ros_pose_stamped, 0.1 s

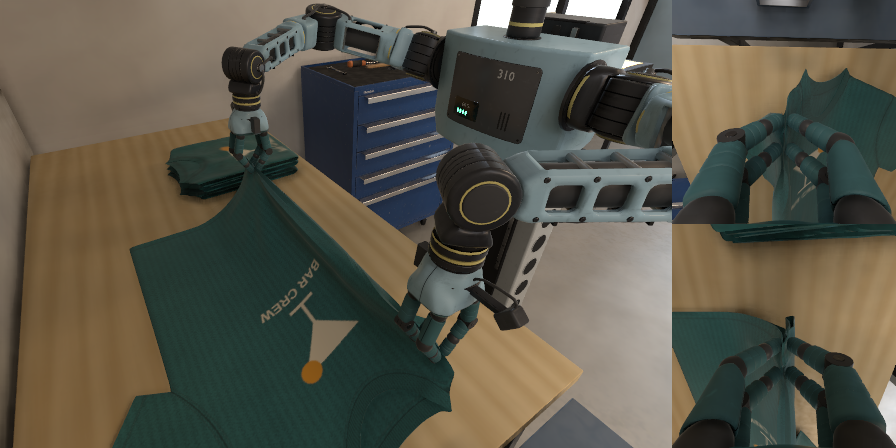R 526 -312 151, 6 0 -100, -100 0 -6, 1, tips 18 -7 132, 19 10 132, -19 8 132, -19 -9 132. L 526 288 150, 6 0 -100, 100 0 6, 1, tips 19 10 131, 19 -7 132, -19 -9 131, -19 8 132. Base. Camera 795 478 546, -44 -69 -58, -84 54 0
right_pose: {position: {x: 0.5262, y: -0.3122, z: 0.1509}, orientation: {x: -0.706, y: 0.707, z: -0.022, w: 0.023}}
right_gripper: {position: 0.0007}
right_thumb: {thumb_x: 0.0184, thumb_y: -0.0074, thumb_z: 0.1319}
right_index: {index_x: 0.0186, index_y: 0.0095, index_z: 0.1320}
right_middle: {middle_x: -0.0186, middle_y: 0.0083, middle_z: 0.1322}
right_ring: {ring_x: -0.0186, ring_y: -0.0089, ring_z: 0.1317}
left_pose: {position: {x: 0.5264, y: 0.2882, z: 0.1503}, orientation: {x: 0.707, y: 0.707, z: 0.022, w: 0.022}}
left_gripper: {position: 0.0014}
left_thumb: {thumb_x: 0.0186, thumb_y: 0.0105, thumb_z: 0.1311}
left_index: {index_x: 0.0186, index_y: -0.0072, index_z: 0.1315}
left_middle: {middle_x: -0.0186, middle_y: -0.0093, middle_z: 0.1314}
left_ring: {ring_x: -0.0186, ring_y: 0.0085, ring_z: 0.1316}
base: {forward: 0.0000, left: 0.0000, turn_left: 0.000}

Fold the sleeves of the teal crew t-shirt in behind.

right_pose: {position: {x: 0.5370, y: -0.3124, z: 0.1813}, orientation: {x: -0.706, y: 0.707, z: -0.027, w: 0.027}}
right_gripper: {position: 0.0000}
right_thumb: {thumb_x: 0.0185, thumb_y: 0.0210, thumb_z: 0.1141}
right_index: {index_x: 0.0186, index_y: -0.0297, index_z: 0.1034}
right_middle: {middle_x: -0.0186, middle_y: -0.0306, middle_z: 0.1028}
right_ring: {ring_x: -0.0186, ring_y: 0.0283, ring_z: 0.1034}
left_pose: {position: {x: 0.5372, y: 0.2880, z: 0.1808}, orientation: {x: 0.707, y: 0.706, z: 0.027, w: 0.029}}
left_gripper: {position: 0.0000}
left_thumb: {thumb_x: 0.0186, thumb_y: -0.0157, thumb_z: 0.1155}
left_index: {index_x: 0.0186, index_y: 0.0308, index_z: 0.1029}
left_middle: {middle_x: -0.0186, middle_y: 0.0275, middle_z: 0.1045}
left_ring: {ring_x: -0.0186, ring_y: -0.0289, ring_z: 0.1032}
